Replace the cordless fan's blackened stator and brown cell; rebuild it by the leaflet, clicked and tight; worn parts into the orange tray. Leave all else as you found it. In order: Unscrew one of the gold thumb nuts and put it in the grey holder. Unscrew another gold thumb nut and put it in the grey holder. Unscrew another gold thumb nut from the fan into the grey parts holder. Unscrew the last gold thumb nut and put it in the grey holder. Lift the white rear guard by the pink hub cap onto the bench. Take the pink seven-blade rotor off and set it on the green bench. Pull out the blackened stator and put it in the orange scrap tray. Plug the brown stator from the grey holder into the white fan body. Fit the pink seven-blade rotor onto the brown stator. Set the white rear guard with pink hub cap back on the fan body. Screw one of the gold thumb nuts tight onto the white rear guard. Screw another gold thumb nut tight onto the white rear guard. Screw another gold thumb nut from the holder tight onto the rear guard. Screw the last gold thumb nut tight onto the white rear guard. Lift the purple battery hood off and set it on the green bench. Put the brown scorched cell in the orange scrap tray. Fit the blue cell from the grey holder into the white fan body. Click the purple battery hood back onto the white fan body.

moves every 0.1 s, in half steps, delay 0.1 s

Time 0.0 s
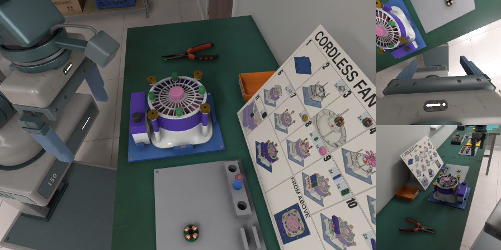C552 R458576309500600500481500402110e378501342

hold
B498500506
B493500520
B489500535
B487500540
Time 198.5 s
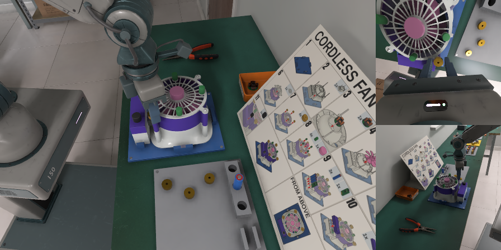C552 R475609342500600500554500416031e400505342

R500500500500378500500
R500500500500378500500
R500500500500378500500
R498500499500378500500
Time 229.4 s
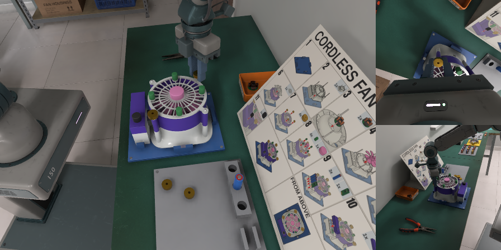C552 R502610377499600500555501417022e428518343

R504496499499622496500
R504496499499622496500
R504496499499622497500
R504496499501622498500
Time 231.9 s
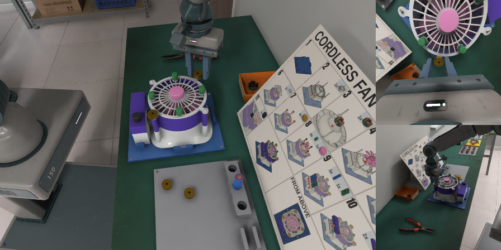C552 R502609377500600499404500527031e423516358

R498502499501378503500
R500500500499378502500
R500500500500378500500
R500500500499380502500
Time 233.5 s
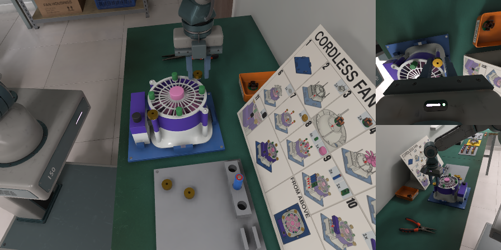C552 R502609377500600500599500516031e431521336

R500502500500378500500e516520461
R500502500500380500500
R501504498499392502500
R501504498499410502500
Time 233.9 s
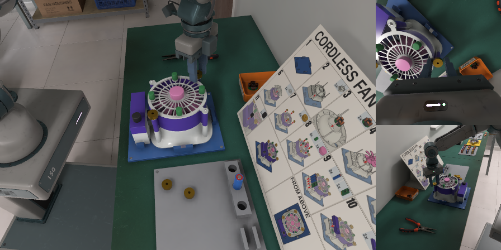C552 R502609377500600500550500586031e434524328

R501504498501446503500
R501504498500488500469
R503504499501548498500
R502502501501596498500
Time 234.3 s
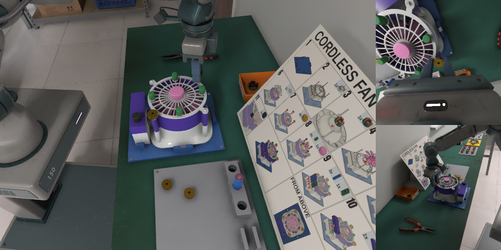C552 R502609377500600500525500597023e435527325

R500502500501620498500
R500502500501624498500
R500502500499624497500
R502500501499624497500
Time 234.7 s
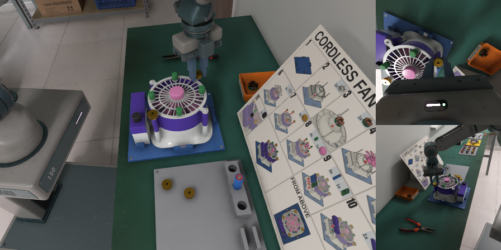C552 R502609377499600500589500546022e432522331

R502500501499624497500
R502500501499624497500
R502498501499624496500e489488526
R504498499499624496500
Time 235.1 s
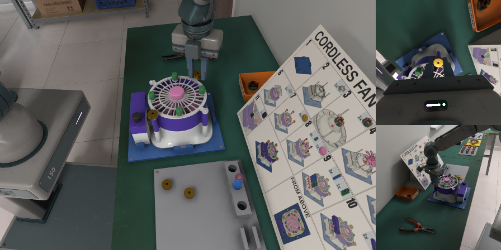C552 R502610376499600500591501459022e429519339

R504498499499622496500
R504498499499622496500
R504498499499624496500
R504498499499624496500
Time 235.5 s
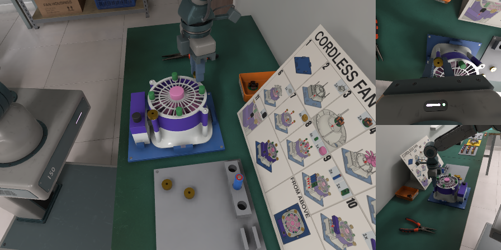C552 R502610377499600500526500403022e427518344

R504496499499624496500
R504496499499624497500
R504496499501624498500
R504496499499624496500
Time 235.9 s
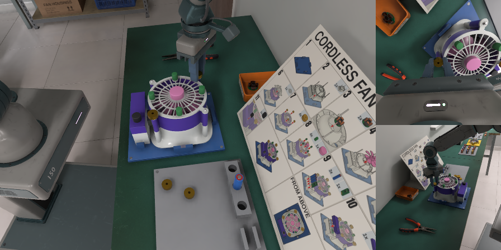C552 R502610377499600500441499420022e426517350

R504496499499624496500
R503496499501624498500
R503494499501624498500
R503494499499626497500
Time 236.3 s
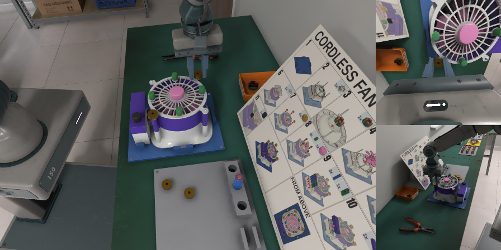C552 R502610377499600500400499495022e424516355

R503494499499626497500
R502494501501624498500
R502496501501612498500
R503496499501594498500e496500511
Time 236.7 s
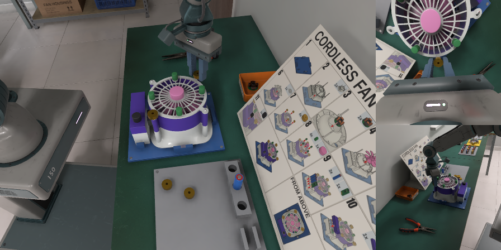C552 R502610377499600500433499574023e423516360

R503496499501558498500
hold
hold
hold
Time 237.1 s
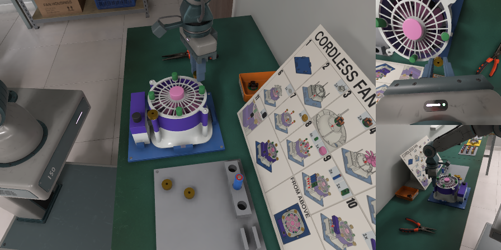C552 R502610377500600501461499592023e422516362

R501496498498502499510
hold
R500498500
hold
hold
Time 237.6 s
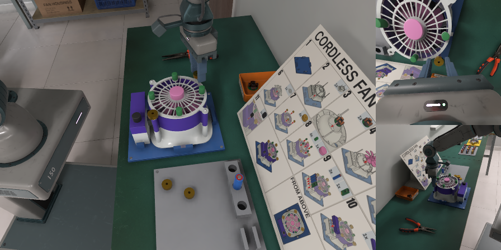C552 R502609376500600500461500592033e422516362

hold
R495470485500486500500
R488444466500468500503
R478452429500456500500
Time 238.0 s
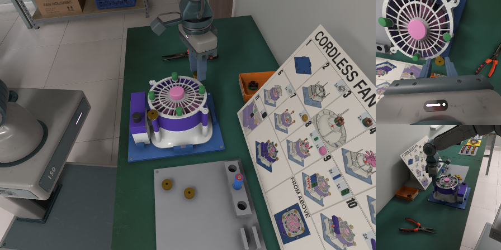C552 R502606375500600500455500589033e421515362

R467484400500450500500
R462500385501446503500
R461500382501444503500
R463504383500444500500
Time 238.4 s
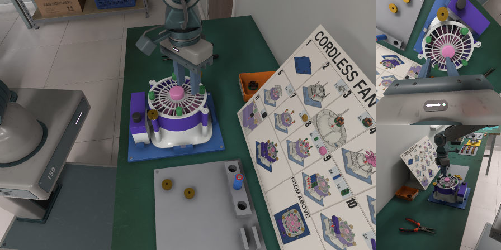C552 R495602354500600500426500567036e414510352

R464510386500444500500
R466530393499444502500
R469554400497442501500
R472576410498442499500
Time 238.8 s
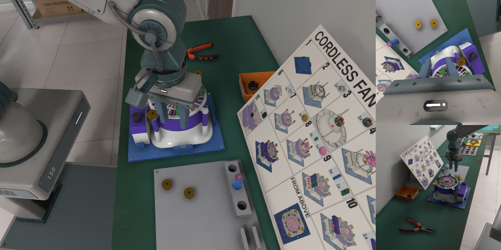C552 R488606330500600501405500531036e410508344

R475584421500444500500
R479582433499452502500
R483566445497462501500
R490538469498478499500
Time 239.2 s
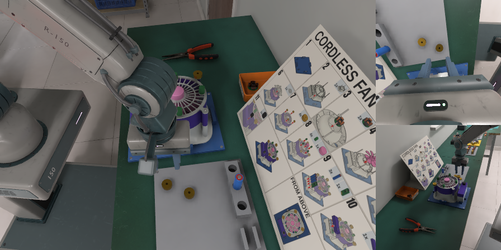C552 R483623314500600500400500494036e415511337

R495512490
R500500500500498500500
hold
hold
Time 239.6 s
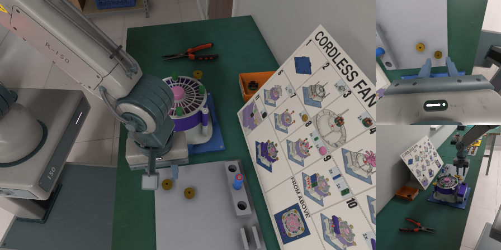C552 R482626312500600500401500487036e417512335

R500522500
R501544498
R501552498
R500542500
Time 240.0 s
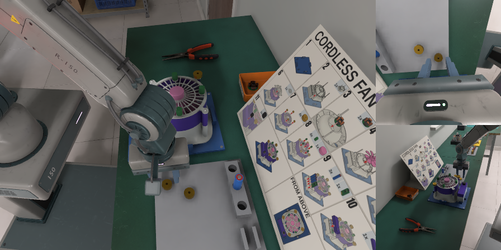C552 R483632311500600500401500487036e420514334

R500524500
R500508500
hold
R500500500500500500463
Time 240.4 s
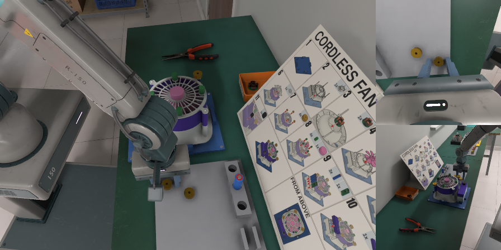C552 R482637311500600500401500487036e423516333

R500500500
hold
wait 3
R501478503500474500500
R502456505500446500500
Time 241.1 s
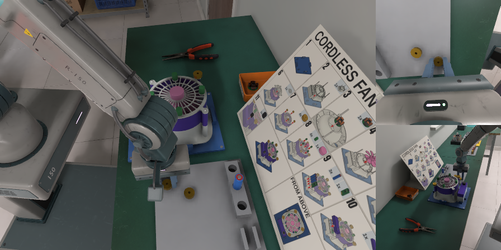C552 R482637311500600500401500487022e423516333

R507444511500422500500
R513448517500406500500
R519452526499398502500
R521454531499396502500
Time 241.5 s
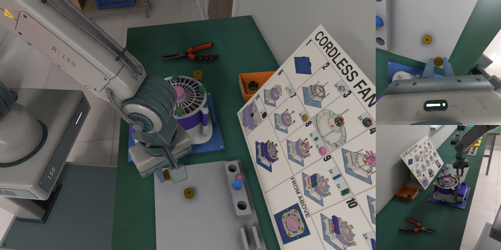C552 R484626314500600500421500439022e417513332

R523456531499396502500
R522456533502396501500e489496488
R522456533502398501500e492498487
R525456532500398500500
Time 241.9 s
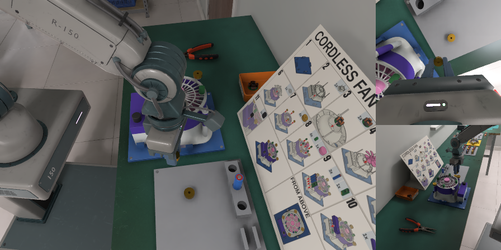C552 R489617320500600500486500401022e414511331

R524458534499396502500
R523458536499396502500
R524460534500396500500
R525464536500396500500
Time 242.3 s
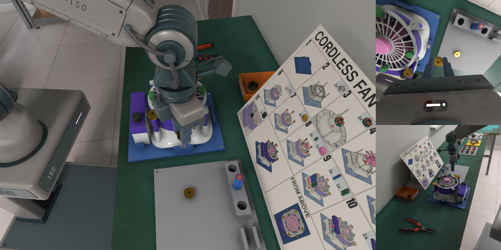C552 R494607328500600500558500418022e414511330

R528476540499396502500
R531486545499398502500
R534492548502398501500
R532498547502396501500
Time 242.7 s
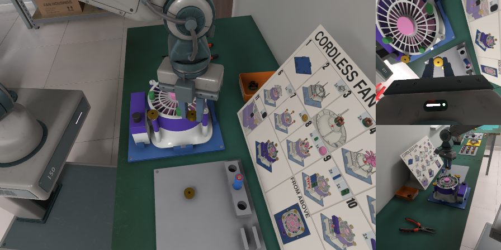C552 R500602336500600500598500481022e417513328

R528510540500396500500
R523520531500402500500e531526477
R512526519500422500500
R506530506500448500500
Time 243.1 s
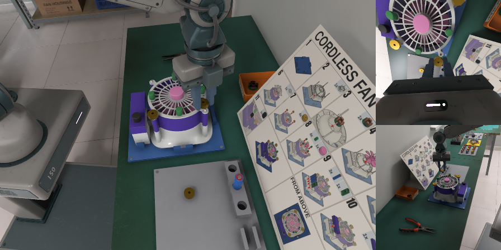C552 R505603345500600500585500553022e424518325

R501528503500472500500
R500524500500498500500
R501514498500550500500
R501512498500596500500
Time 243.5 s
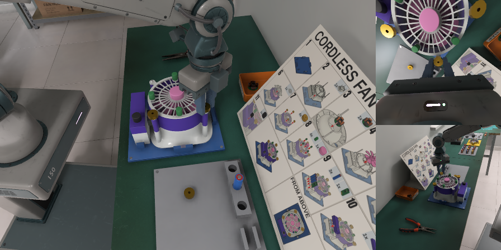C552 R506608346500600500570500571022e426520323

R501512498501618498500
R501510498501624498500
R501510498500626500500
R503510499500624500500
